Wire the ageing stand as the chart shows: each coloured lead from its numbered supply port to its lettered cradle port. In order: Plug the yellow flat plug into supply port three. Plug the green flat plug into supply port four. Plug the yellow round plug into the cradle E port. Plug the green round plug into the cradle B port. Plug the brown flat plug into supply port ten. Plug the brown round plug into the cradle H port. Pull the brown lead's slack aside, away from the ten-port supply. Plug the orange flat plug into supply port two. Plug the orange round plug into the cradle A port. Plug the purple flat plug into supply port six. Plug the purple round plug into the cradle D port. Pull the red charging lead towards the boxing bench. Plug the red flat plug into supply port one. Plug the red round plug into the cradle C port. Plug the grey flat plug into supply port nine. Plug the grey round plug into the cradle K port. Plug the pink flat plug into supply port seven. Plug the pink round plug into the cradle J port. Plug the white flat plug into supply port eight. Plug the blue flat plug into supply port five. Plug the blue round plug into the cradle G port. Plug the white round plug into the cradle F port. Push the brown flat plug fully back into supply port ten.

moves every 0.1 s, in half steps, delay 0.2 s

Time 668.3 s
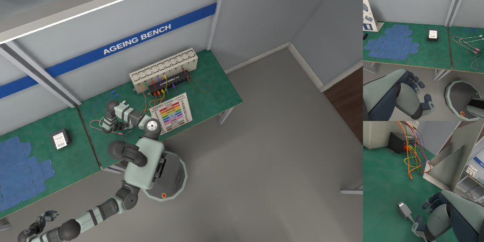C573 R404923379497597524599500515010t515523590i515556591m506537563r492534556e398819377 L325843217567570523572444458009t514476590i514445592m505464562r491466555e378775208

R498534507500516500500t500502500i500499500m500500499
R501520504500506500500t500504499i500496499m500500498r500500499
R502506499t500501501i500498501m500499500r500500501
Rt500503501i501496501m500500501r500500501
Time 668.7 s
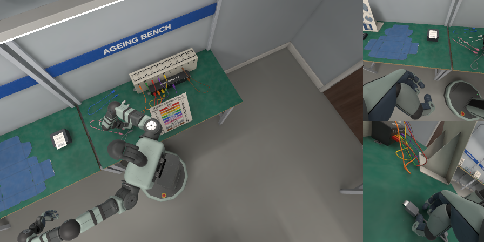C573 R403930381502597525600499494008t515525590i515554591m505537562r492534555e399826377 L325843217567570523572444459009t514476590i514445592m505464562r491466555e378775208

Rt500502501i501496501
Ri500495500
Rt499502500i500495500
Rt499503500i500495500
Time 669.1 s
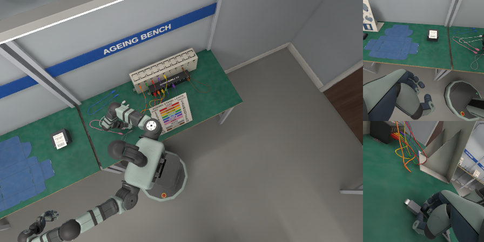C573 R403931381502597525600499493003t515527590i516550592m505537562r492534555e399827377 L325843217567570523572444458009t514476590i514445592m505464562r491466555e378775208

Rt500503500i501495500
Rt500501500
Rt500502499i500497498m500500499r500500499
Rt500508496i501493495m500500497r500500497
Rt501511495i502491494
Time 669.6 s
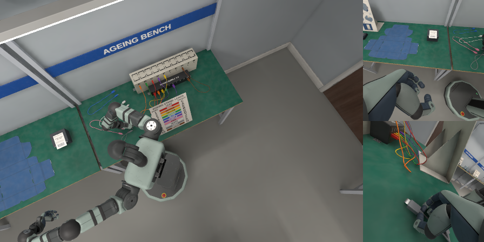C573 R403930381502597525600499493000t515529591i516545592m505537562r492534556e399827377 L325843217567570523572444458009t514476590i514445592m505464562r491466555e378775208

Rm500500497
Rt501508497i502492496m500500497r500500498
Rt501509496i502492495r500500498
Rm500500497r500500498
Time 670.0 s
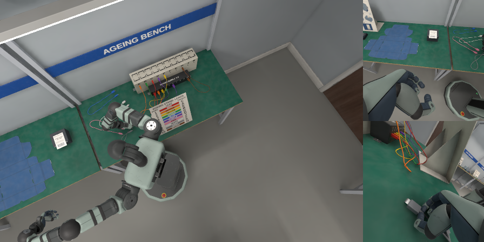C573 R403931381502597525600499493000t515530590i516543591m506537559r492534553e399827377 L325843217567570523572444458009t514476590i514445592m505464562r491466555e378775208

R503496501500502500500t501510496i502491495r500500498
R501478502504508499500m500500498r500500498
R497452503508512499500t501508496i502492495m500500498r500500498
R496424506512514498500t500506498i501494497m500500498r500501498
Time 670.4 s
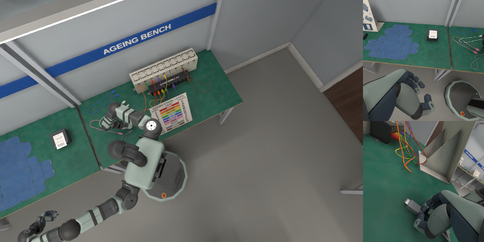C573 R403930381503597525600499491000t515530590i516543591m506537556r492534550e399826378 L325843217567570523572444458009t514476590i514445592m505464562r491466555e378775208

R497404511513514496500t500505498i501495497m500500498e494428502
R502394525518506496500m500501499e494408489
R507392536520496498500t501507497i501494496m500501499r500501499e498404482
R511392543521490500500t501508496i501493495e505400477
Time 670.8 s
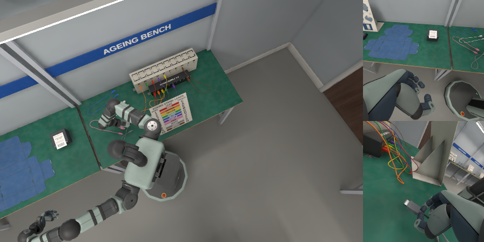C573 R402915382507594532598499482000t514530591i516544592m506537554r492535548e399815379 L325843217567570523572444458009t514476590i514445592m505464562r491466555e378775208

R513394548523488501500t501507497i501493496e514404477
R515396552523486501500t501508496e518410471
R513396555522484503500i502492495e524414469
R511394553522484503500t501510495i502491494e529416466
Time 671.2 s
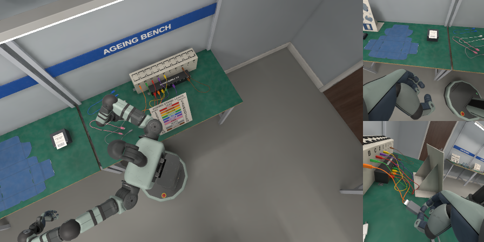C573 R403888394504587550599502489000t514530591i516544592m506538553r492536547e403787374 L325843217567570523572444458009t514476590i514445592m505464562r491466555e378775208

R508396550522484503500i502490494e530422457
R504394547522484503500e533430460
R500392546522486503500t502510495e535434453
R494392542520488504500e534440443
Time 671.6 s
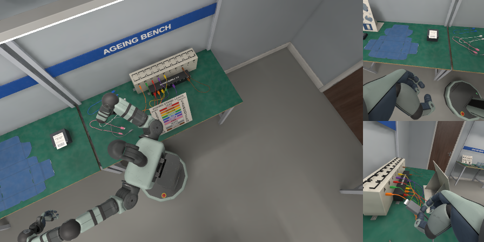C573 R404867404495578562600505501000t514531590i516543592m506538553r492536547e408773368 L325843217567570523572444458009t514476590i514445592m505464562r491466555e378775208

R490390535518490505500e535450445
R485388526520492504500t501509495i501491494e530460442
R479388519520492504500t501508496i501492495e521470428
R474388517523494505500t501507497i501493496e515480430
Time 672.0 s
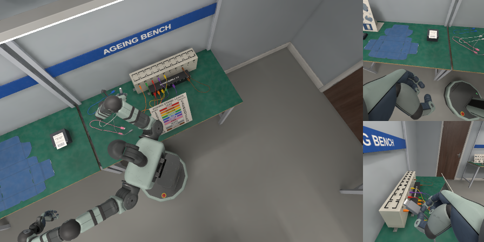C573 R402842413486568572599508512000t514531591i516543592m506538553r492536547e417759357 L325843217567570523572444458009t514476590i514445592m505464562r491466555e378775208

R477388514523494505500t501505498i500495497
R495394523518494505500
R520408536511496503500
R559446553499498503500
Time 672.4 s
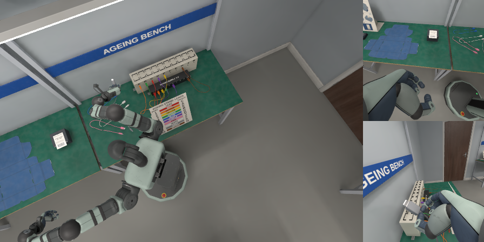C573 R396813417479553582598509519000t514530591i517543592m506538553r492536547e425752342 L325843217567570523572444458009t514476590i514445592m505464562r491466555e378775208

R592488563485500500500
R602518564480500498500
R601532560480500498500
R599540554480502498500
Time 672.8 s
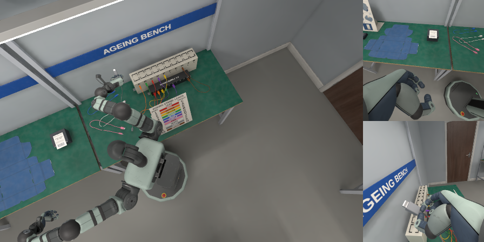C573 R407804427478555581598510520000t514530591i517543592m506538553r492536547e435747346 L325843217567570523572444458009t514476590i514445592m505464562r491466555e378775208

R598544551482504497500
R599548548482504495500e532502540
R599552546479504494500e514504529
R598554544479504492500t501506497e493508525
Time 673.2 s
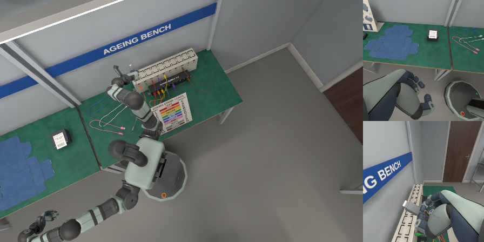C573 R432814441481568571598511516000t514530591i517543592m506538553r492536547e450744361 L325843217567570523572444458009t514476590i514445592m505464562r491466555e378775208

R597558542480504490500t501507497i500493496e471516526
R594564539481504492500t501508496i500492495e454524534
R592568538480506492500t502509495e448532546
R589570537484506490500t502510495i501491494e454542561
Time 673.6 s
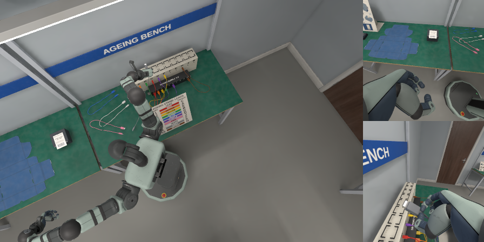C573 R451825449487578561599507512000t514530591i517543592m506538553r492536547e448746365 L325843217567570523572444458009t514476590i514445592m505464562r491466555e378775208

R587574535486504490500t502511494i500490493e481546573
R584580532489502491500e505550582
R581584531491500492500t502509495i501491494e514556584
R579588529493500490500t502510495
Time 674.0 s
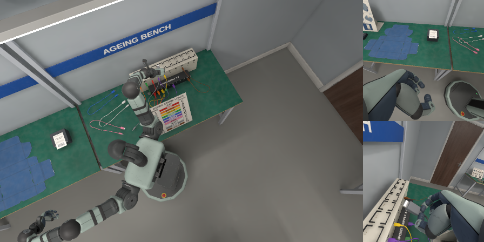C573 R471841457495586550600501508000t513531591i517543592m506538553r492536547e440755379 L325843217567570523572444459009t514476590i514445592m505464562r491466555e378775208

R574590527494500489500t502511494i501490493
R570592522494500489500
R568594516495498491500
R572594509495496491500
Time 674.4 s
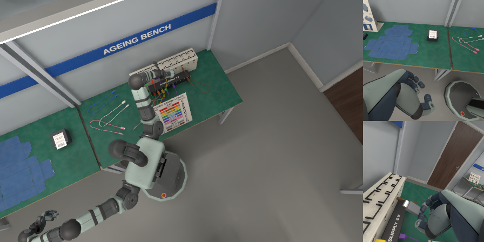C573 R488861464502590544600494508000t513531591i517543592m506538553r492536547e444769397 L325843217567570523572444459009t514476590i514445592m505464562r491466555e378775208

R574594502492494494500
R573592493487492500500
R575590485480490504500
R573590479472486511500
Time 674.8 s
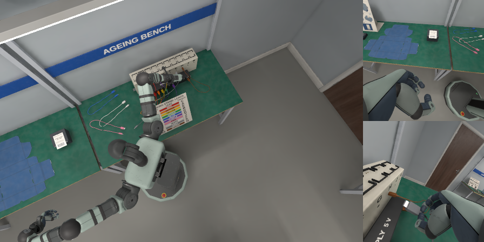C573 R506885466506592538599488512000t513531591i517543592m506538553r492536547e454791412 L325843217567570523572444459009t514476590i514445592m505464562r491466555e378775208

R568592476469482514500
R555594480480482511500
R539590490491486505500
R524574497498492501500
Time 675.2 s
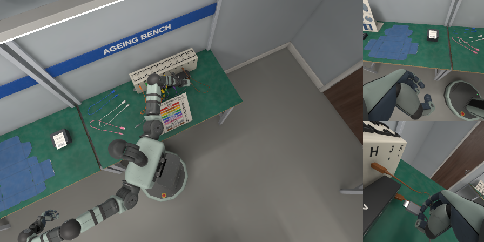C573 R520903462497598520597498523000t513531591i517543592m506538553r492536547e466802415 L325843217567570523572444459009t514476590i514445592m505464562r491466555e378775208

R513554502504494499500
R504528501t502509495i501491494
Rt502506497i500494496r500501499
R499498498t502505498i500495497r500501500
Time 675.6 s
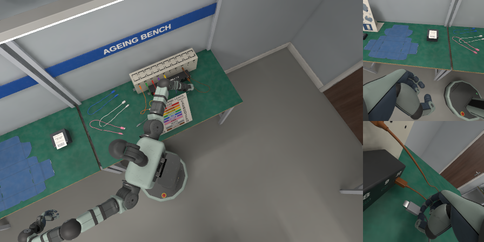C573 R526920461494598517595501531000t513531591i517543592m506538553r492536547e480816414 L325843217567570523572444459009t514476590i514445592m505464562r491466555e378775208

hold
Rr500500501
hold
R501498497
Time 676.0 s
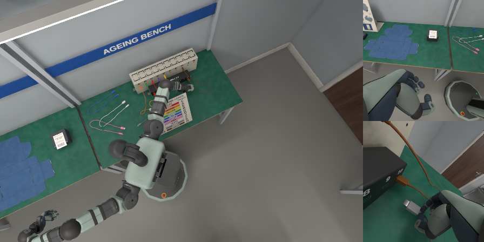C573 R526921461494598517595500531000t514530591i516543592m506538553r492537547e481817414 L325843217567570523572444459009t514476590i514445592m505464562r491466555e378775208

R501498496
hold
hold
hold
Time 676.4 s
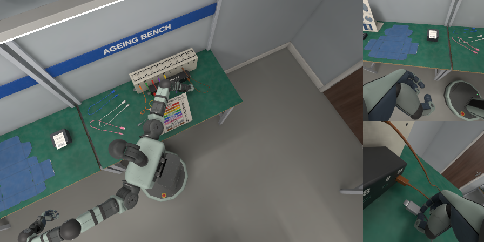C573 R525921461494598517595500531000t514530591i516543592m506538553r492536548e480816414 L325843217567570523572444459009t514476590i514445592m505464562r491466555e378775208

hold
hold
hold
hold
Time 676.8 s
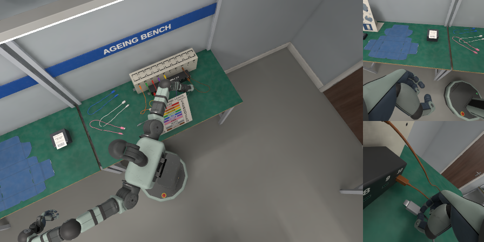C573 R525921461494598517595500531000t514530591i516543592m506538553r492536548e480816414 L325843217567570523572444459009t514476590i514445592m505464562r491466555e378775208

hold
hold
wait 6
R497498509501500502500
R493496519500500506500
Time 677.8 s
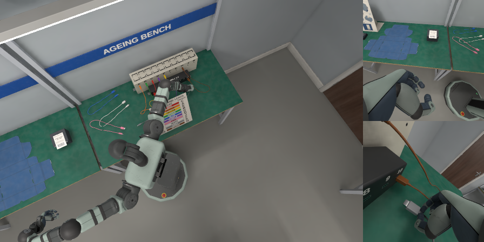C573 R525921461494598517595500531000t514530591i516543592m506538553r492536548e480816414 L325843217567570523572444459009t514476590i514445592m505464562r491466555e378775208

R492494520499498511500
R494494521500498513500
R494494521499498511500
R494494521501498508500
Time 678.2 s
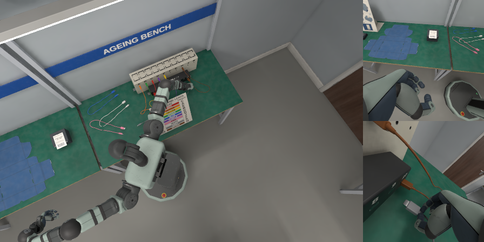C573 R524921465489598517595505532000t514530591i516543592m506538553r492536548e481816414 L325843217567570523572444459009t514476590i514445592m505464562r491466555e378775208

R492496520
R491498518501500502500
R495498510
hold
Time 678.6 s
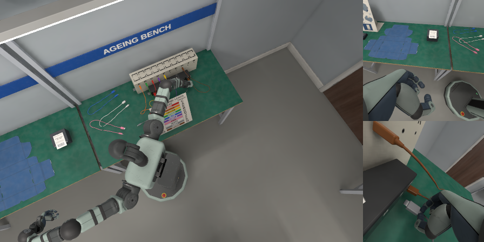C573 R521920470484597517594510533000t514530591i516543592m506538553r492536548e482817414 L325843217567570523572444459009t514476590i514445592m505464562r491466555e378775208

hold
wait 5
R501500502499500503500
R499500504499498503500
R498498507
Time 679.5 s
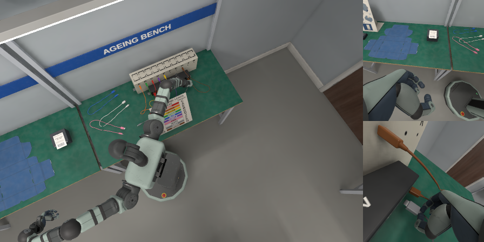C573 R521920470484597517594510533000t514530591i516543592m506538553r492536548e482818414 L325843217567570523572444459009t514476590i514445592m505464562r491466555e378775208

R498498507
R496498508
R494498508
R491496511
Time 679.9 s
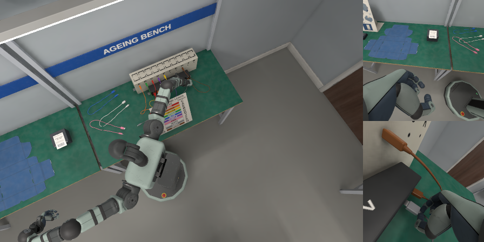C573 R520920472483597516594511533000t514530591i516543592m506538553r492536548e483819413 L325843217567570523572444459009t514476590i514445592m505464562r491466555e378775208

R487496517t502508497i501493496
R483496520t503508496i502492495
R482496523t503509495r500500499
Rt503510495i502490494
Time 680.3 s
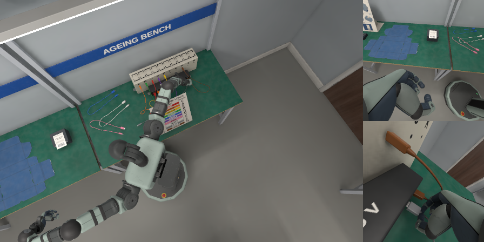C573 R520920473483597515594511533000t513530591i516544592m506538553r492536548e484820413 L325843217567570523572444458009t514476590i514445592m505464562r491466555e377775208

Rt503511494i502489493
R494496506
R500496500
R504498494
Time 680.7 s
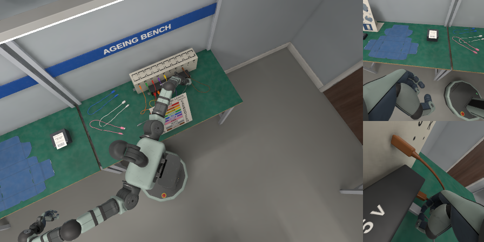C573 R519920474483597515594511532000t513531591i516544592m506538553r492536547e485821413 L325843217567570523572444458009t514476590i514445592m505464562r491466555e377775208

R508498491
R508498491
Rt502508496i501492495
Rt502509495i501491494
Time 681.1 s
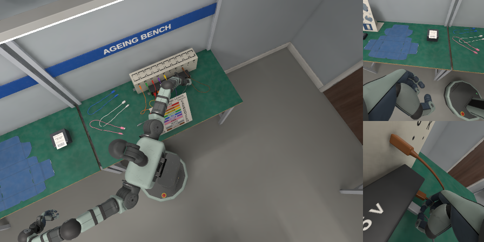C573 R519920474482597516594512533000t514531591i517543592m506538553r492536547e483819413 L325843218567570523572444459009t514476590i514445592m505464562r491466555e378775208

Rt502510495
R501498497t502511494i502490493
hold
hold
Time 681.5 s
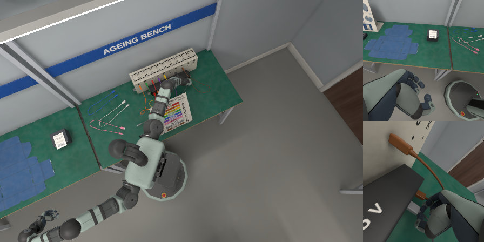C573 R519920474482597516593512534000t514531591i516543592m506538553r492536547e483819413 L325843217567570523572444459009t514476590i514445592m505464562r491466555e378775208

hold
R501498497
hold
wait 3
Rt502509495i502492495m500499501r500499501
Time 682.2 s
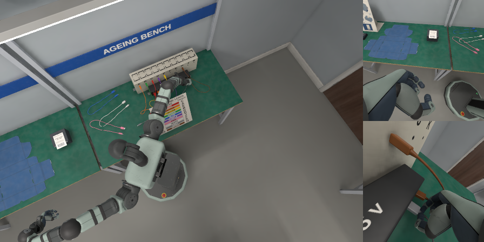C573 R519920474482597516594511533000t514531591i516543592m506538553r492536547e484819413 L325843217567570523572444459009t514476590i514445592m505464562r491466555e378775208

Rt501502498i500501498m500498503r500499504
Rt501495500i499509499m500500505r500498506
Rt501493500i499512500m499499507r500500506
Rt500492500i498511500r500499505
Rt500495500i499505501m500500504
Rt500499500m500500502r500499502
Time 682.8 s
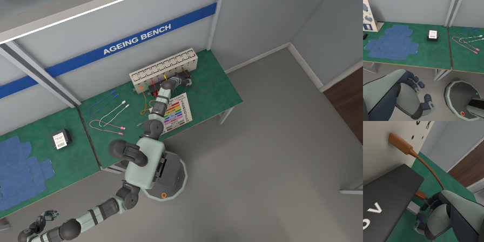C573 R519920474483597516594511533006t515526591i515552591m505536559r492535553e484819413 L325843217567570523572444459009t514476590i514445592m505464562r491466555e378775208

hold
R505484488501498502500m500500501
R512462471501494502500
R509436455501490502500
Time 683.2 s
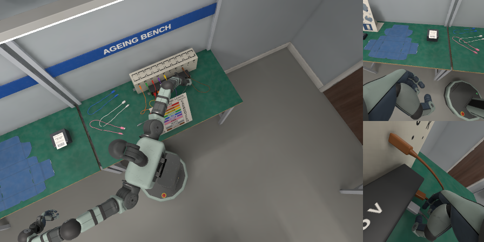C573 R519919473482597516593512534010t515524591i514556592m505536562r492534555e482818414 L325843218567570523572444459009t514476590i514445592m505464562r491466555e378775208

R500414448501486504500
R488400449500478506500
R475396454501470508500e443432491
R462396460499464509500e454436487
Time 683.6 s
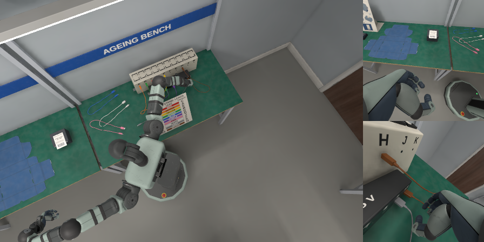C573 R520904464479597515590513542010t515524591i514556592m505536562r492534555e470807415 L325843217567570523572444459009t514476590i514445592m505464562r491466555e378775208

R454400467499458511500
R443404472497452511500
R435408475495448512500
R429412476496444514500
